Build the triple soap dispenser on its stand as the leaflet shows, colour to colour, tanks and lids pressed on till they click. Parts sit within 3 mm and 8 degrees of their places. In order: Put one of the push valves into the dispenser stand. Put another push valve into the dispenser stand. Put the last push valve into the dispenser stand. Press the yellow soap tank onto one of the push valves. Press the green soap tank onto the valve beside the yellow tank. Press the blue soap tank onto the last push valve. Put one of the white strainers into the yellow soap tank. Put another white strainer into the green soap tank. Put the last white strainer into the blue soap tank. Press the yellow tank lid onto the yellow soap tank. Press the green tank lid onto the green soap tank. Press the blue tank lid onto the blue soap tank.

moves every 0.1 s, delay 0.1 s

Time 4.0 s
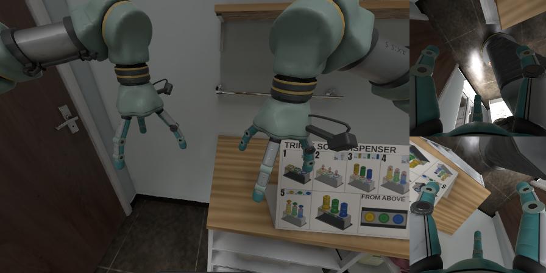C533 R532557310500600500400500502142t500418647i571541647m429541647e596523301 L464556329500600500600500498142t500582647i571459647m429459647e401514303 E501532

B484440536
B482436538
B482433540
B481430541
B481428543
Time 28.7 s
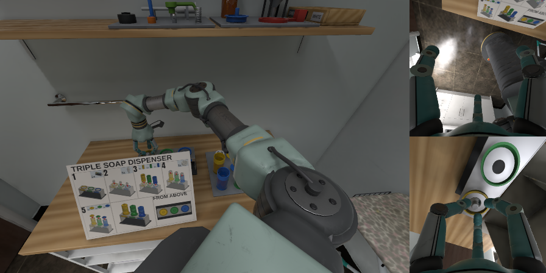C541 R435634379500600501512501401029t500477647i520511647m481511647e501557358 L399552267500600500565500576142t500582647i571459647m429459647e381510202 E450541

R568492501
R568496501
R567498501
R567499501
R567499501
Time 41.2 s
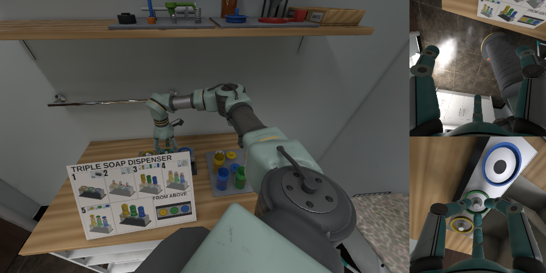C541 R456634383500600501512501401030t500477646i520511646m480512647e524560363 L398552267500600500565500576142t500582647i571459647m429459647e380510201 E450541

R566493511
R567496512
R566498512
R566499512
R565500511
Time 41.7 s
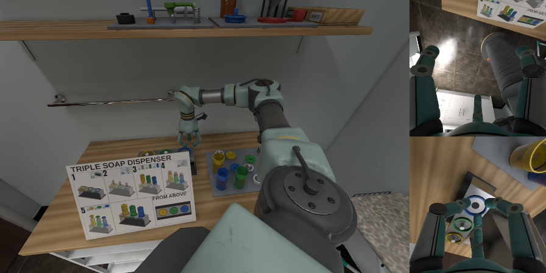C541 R484631388499600500512500401031t500476646i520512646m480512647e549557361 L398552267500600500565500576142t500582647i571459647m429459647e380510201 E450541

R566500511
R566501511
R566501511
R566501511
R566500511
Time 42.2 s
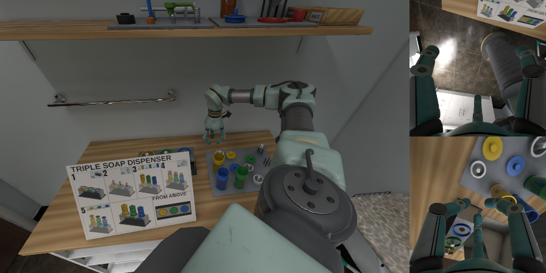C541 R513632393499600500512500401031t500476646i520512646m480512647e570557354 L398552267500600500565500576142t500582647i571459647m429459647e380511201 E450541

R566500512
R566500512
R565501512
R566502511
R565504511
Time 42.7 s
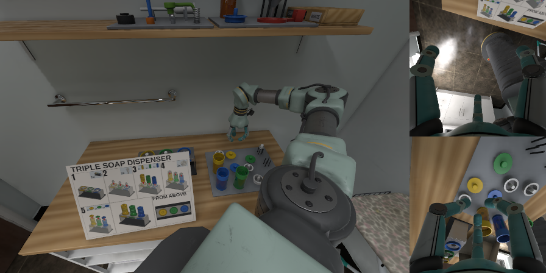C541 R541633399499600500512500401031t500476646i520512646m480512647e585556345 L398552267500600500565500576142t500582647i571459647m429459647e379511201 E450541

R565507511
R562510511e507502493
R558513510e503504497
R548516508e498505501
R537518506e494504504
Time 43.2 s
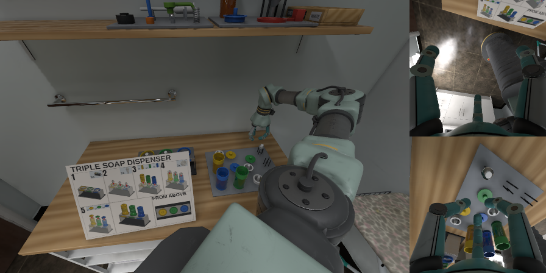C541 R569636404499600500512500401031t500476646i520512646m480512647e591555340 L398552268500600500565500576142t500582647i571459647m429459647e379510201 E450541

R523516503e492503506
R513514501e492503506
R505509500e494502505
R502506499e494502504
Re496502503
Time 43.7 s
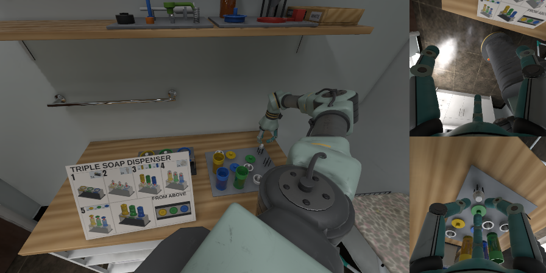C541 R580644406500600500512500401031t500476646i520512646m480512647e589557341 L398552267500600500565500576142t500582647i571459647m429459647e379511201 E450541

hold
hold
hold
hold
R500503498
R500508498
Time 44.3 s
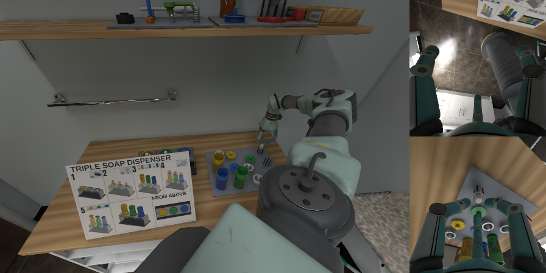C541 R580645406500600500512500401031t500476646i520512646m480512647e589557342 L398552267500600500565500576142t500582647i571459647m429459647e379510201 E450541

R501514497
R501516498
R501516498
R500513499
R500508498
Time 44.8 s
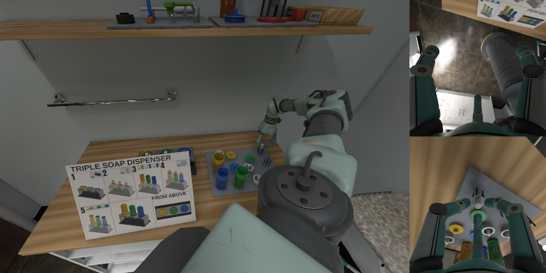C541 R580651406500600500512500401031t500476646i520512646m480512647e586558344 L398552268500600500565500576142t500582647i571459647m429459647e379510201 E450541

hold
R500499498
Rt500504500i497498500m504497500
Rt500505500i496498500m505497500
Ri496498500m505497500
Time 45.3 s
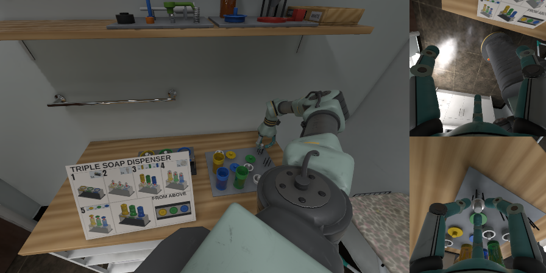C541 R580654406500600500512500401030t500477646i520511646m480511647e585559345 L398552267500600500565500576142t500582647i571459647m429459647e379510201 E450541

Rt500505500i496498500m505497499
Rt500505500i496498500m505497499
Rt500505500i496498500m505497500
Rt500505500i496497500m504498500
Rt500503500i496497500m500501500
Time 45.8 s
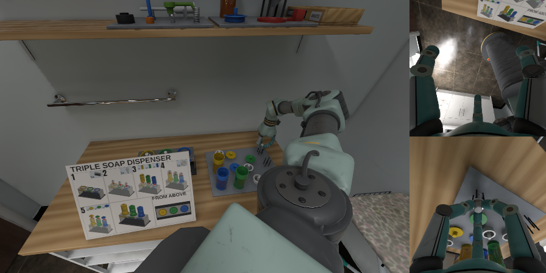C541 R580654406500600500512500401015t500485647i514508647m487507647e585559345 L398552267500600500565500576142t500582647i571459647m429459647e379510201 E450541

Rt500504498i494496497m506497497
Rt500509494i488493492m513493492
Ri488493492m513492492
hold
Rt500509496
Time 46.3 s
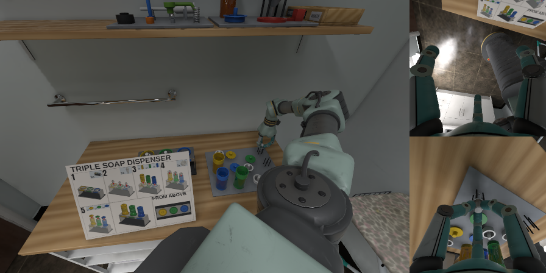C541 R580654406500600500512500401011t500487646i512507646m489506646e585559345 L398552267500600500565500576142t500582647i571459647m429459647e379510201 E450541

Ri489494494m511494494
hold
hold
R500488498t500510495i488493493m513493493
R500477498
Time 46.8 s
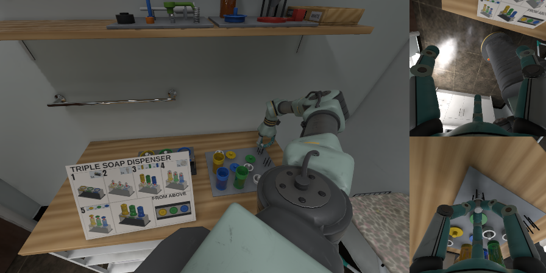C541 R580654406500600500512500401011t500487646i512507646m489506646e585559345 L398552267500600500565500576142t500582647i571459647m429459647e379510201 E450541

R498460498m513493492
R493449497i487492492
R477448493t500511495m514492492
R460456489t500512494i485491491m515492491
R446469487t500513493i484491490m516491490
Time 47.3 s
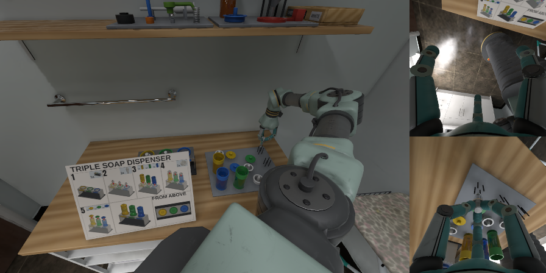C541 R577638405500600500512500401010t500487646i512507646m489506646e591556339 L398552267500600500565500576142t500582647i571459647m429459647e379510201 E450541

R439478486
R436484485
R436487484
R437489484
R436490484
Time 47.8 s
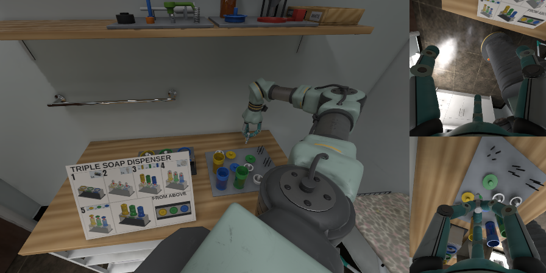C541 R552628400500600500512500401010t500487646i512507646m489506646e589555341 L398552268500600500565500576142t500582647i571459647m429459647e379510201 E450541

R436491484
R435491484e467500522 Le500500502
R436492485
R435491485
R436492485
